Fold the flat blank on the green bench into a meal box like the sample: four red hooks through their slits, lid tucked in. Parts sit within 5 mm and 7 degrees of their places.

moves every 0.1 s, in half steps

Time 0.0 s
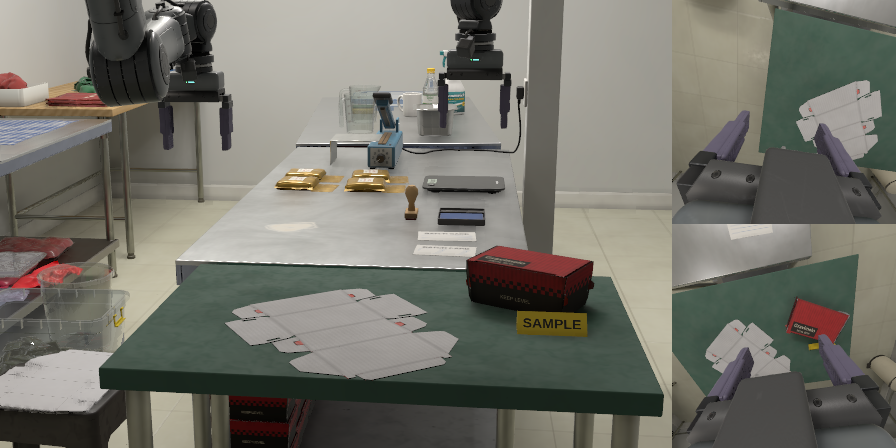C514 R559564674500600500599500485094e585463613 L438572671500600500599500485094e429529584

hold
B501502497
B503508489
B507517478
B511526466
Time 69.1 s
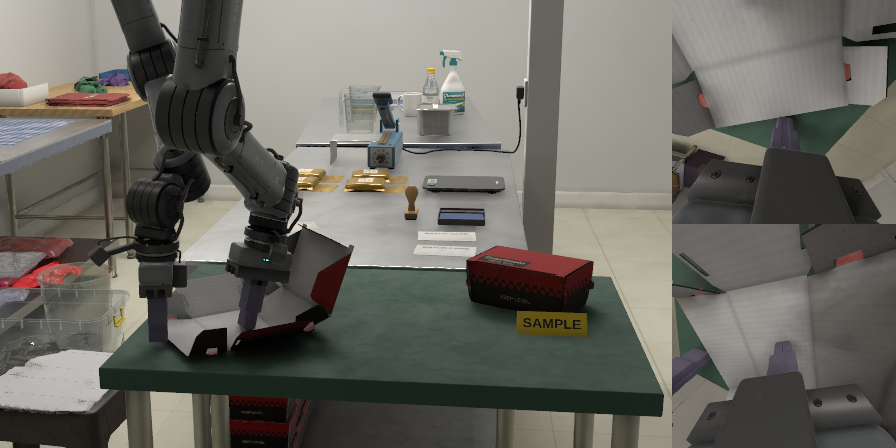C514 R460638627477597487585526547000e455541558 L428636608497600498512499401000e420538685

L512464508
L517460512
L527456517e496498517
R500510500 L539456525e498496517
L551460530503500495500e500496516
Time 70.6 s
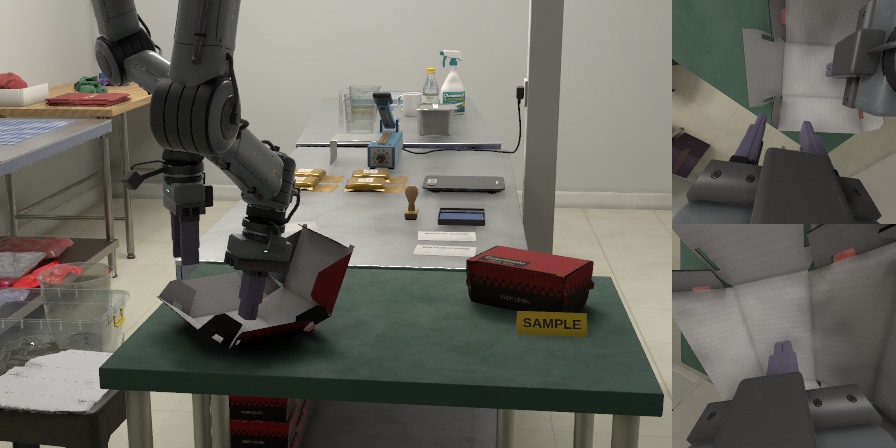C514 R461633625482598494585519549000e455540552 L435612639498600495540496408056e401533709

R506456454530494480500 L518492581487470513540
R497452459530494480500 L529494585487472513531
R487450466532494482500e572456399 L532494588487472513500
R482448468533494480500e573454416 L532498585486470514500
R478448467532494482500 L541510575486472514500
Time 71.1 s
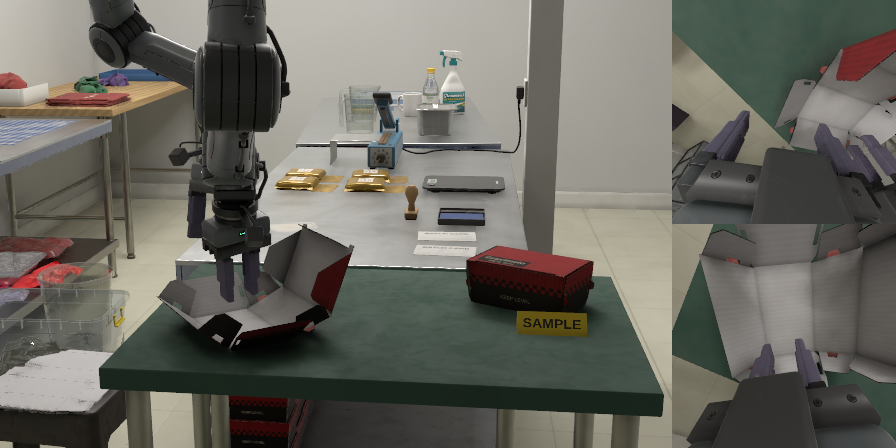C514 R459619615500597523583487555032e470529523 L444611662489597480565492424094e396525722

R476452465530496480500 L553522560486476517500
R474460462532496479500 L562534547485478520500
R470470460532494479500 L568544537487480521500
R463480458530494480500 L569548533487482521500
R461490459530496480500 L567548530485482520500e608494467
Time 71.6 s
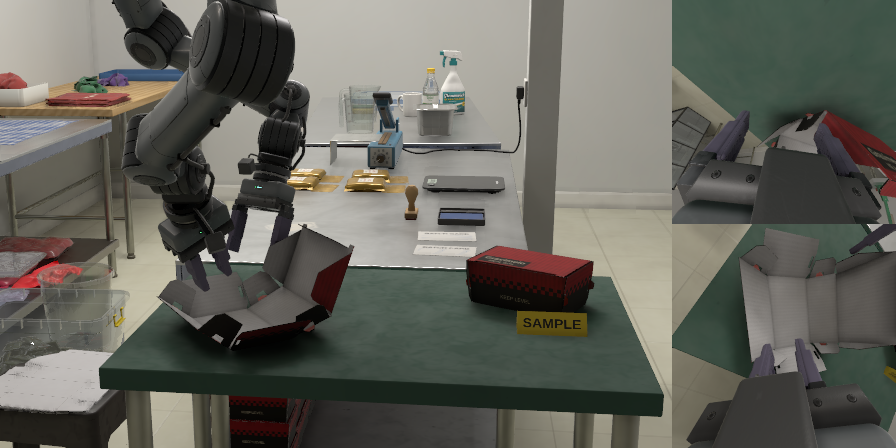C514 R451610605515587548575459551032e473519510 L460620673477591465578496438094e414526718

R466500468527496483500 L548548514486486517500e602488467
R474508478521496485500 L530546498489490515500e588490458
R478514479518498487500 L519544489489490512500e582494442
R482516484518498490500 L512534490491492508500e568496441
R491520492514498491500 L505524491494496505500
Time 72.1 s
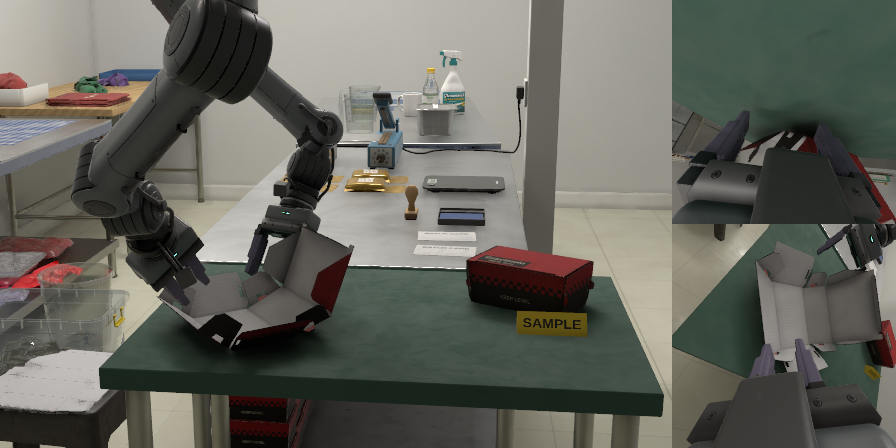C514 R444612598524572565567439543032e467518509 L469632672470582451585499447094e438523704

R493522495512498493500 L497520487495498504500
R492522494512498493500 L495520481495496504500e537494457
R494522489512498493500 L498518486495496504500e538490458
R492528491515498490500 L507508502e530490470
R491540489520496486500 Le513494487
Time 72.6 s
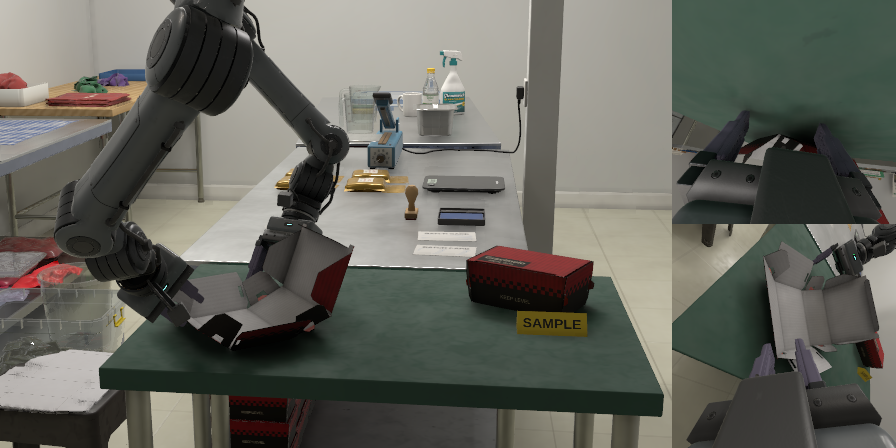C514 R442620596529559575559427534032e461521513 L469636670469579447586500449094e448521693

R489534493517496489500
R493516495507498496500 L497502500
hold
hold
R501502504
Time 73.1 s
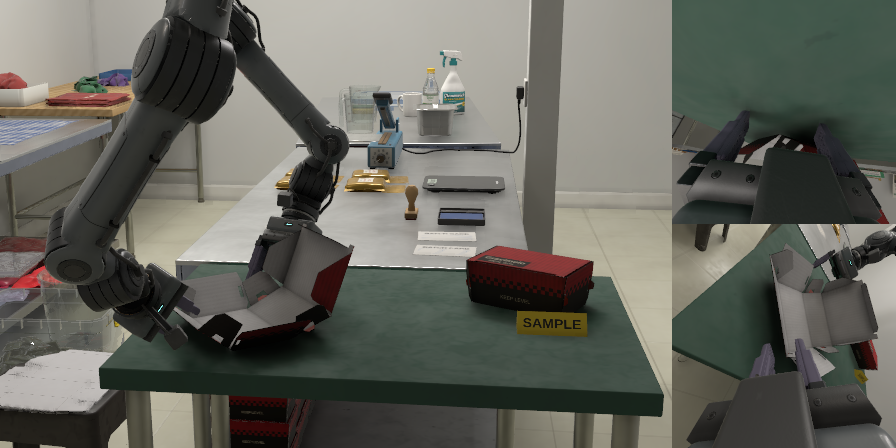C514 R441623595530554579556423531032e457524517 L469636670469579447586500449094e449521692

R506510516498500501500
R513518528498500504500
R515522537
R513522534498500501500
R505514519
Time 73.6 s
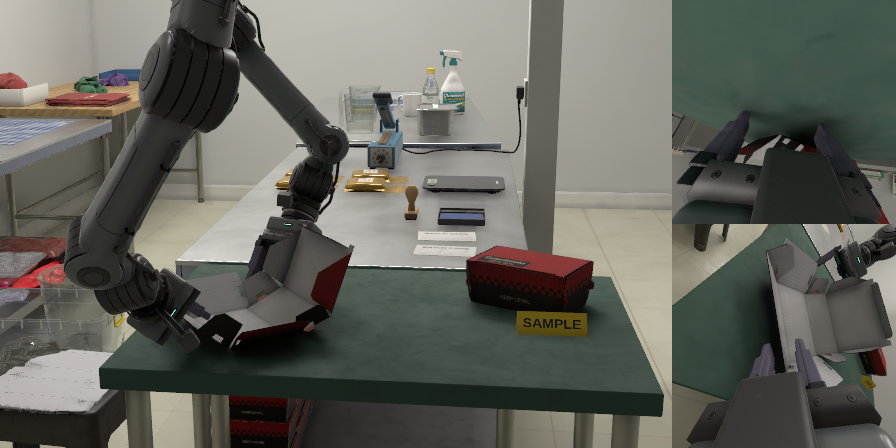C514 R444628603529555578558425532032e457527522 L469636670468579447586500449094e449521692

R501504504
hold
R500500500500500500493
hold
hold
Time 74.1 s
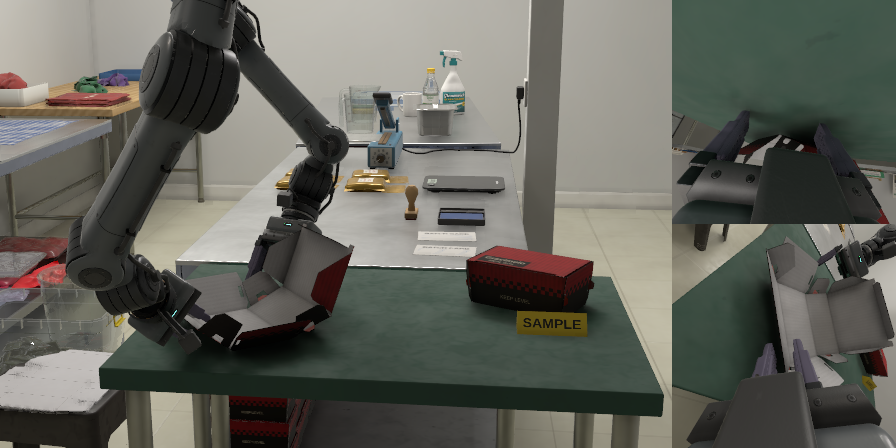C514 R444629603529555578558425532025e457528522 L469636670469579447586500449094e449521692

R500500500500500500493
hold
R500500500500500500493
hold
R500500500500500500495
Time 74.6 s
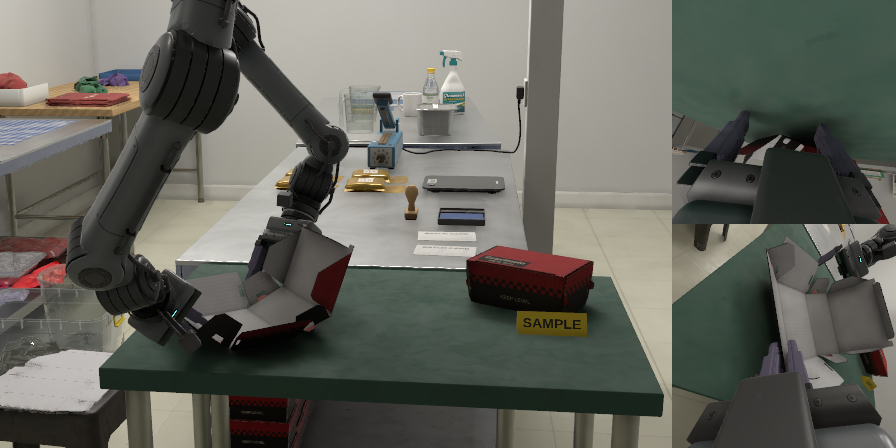C514 R444629603529555578558425532007e457528522 L469636670469579447586500449094e449521692

hold
R500500500500500500497
hold
hold
R500500500498500501500
R504496502493500514500
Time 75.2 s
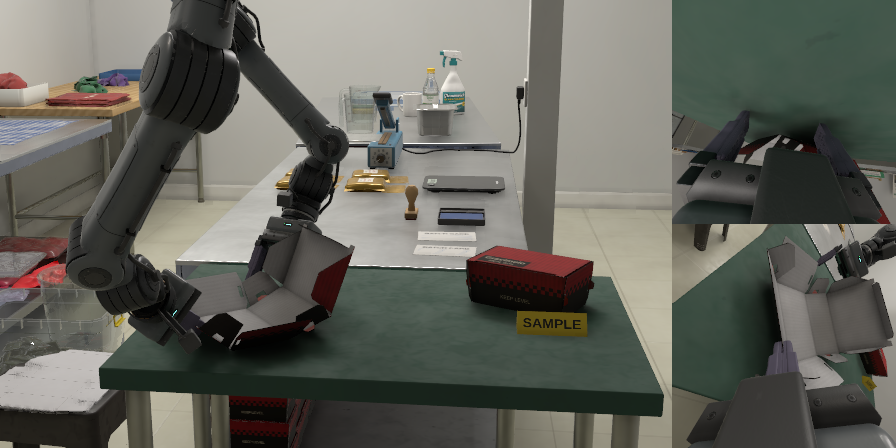C514 R444628603529555578558425532001e457528522 L469636670469579447586500449094e449521692

R509492505486500524500
R512490505485500528497
R512490505485500528504
R514492507483498530500
R514492507483498530500
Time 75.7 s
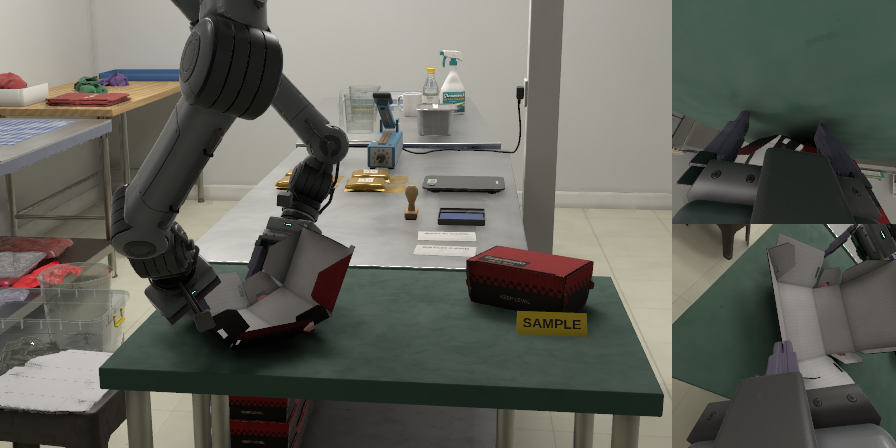C514 R447626604512571569574447541001e471523515 L469636670469579447586500449094e449521692

R515494508485500528500
R512494508485500528500
R513496510485500528500
R515498508485500528500
R515498508485500528500
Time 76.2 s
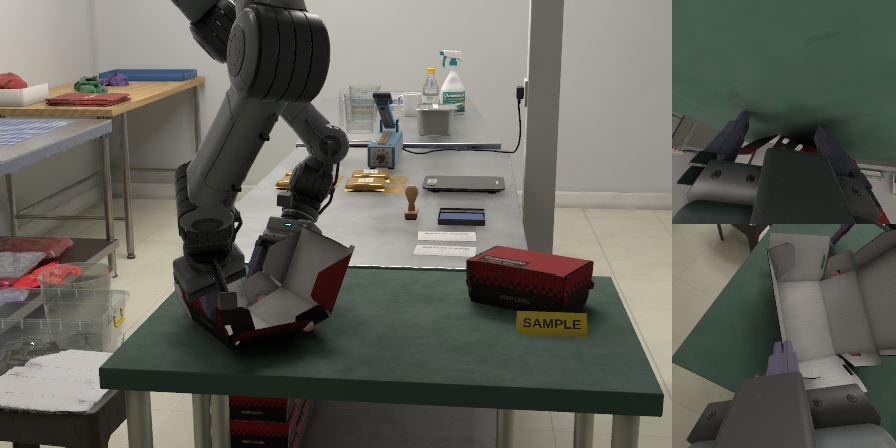C514 R450624606492581558585475547001e484520513 L469636670469579447586500449094e449521692

R515500508485500528500
R509502505491500518500
R504502502497500505490
hold
hold
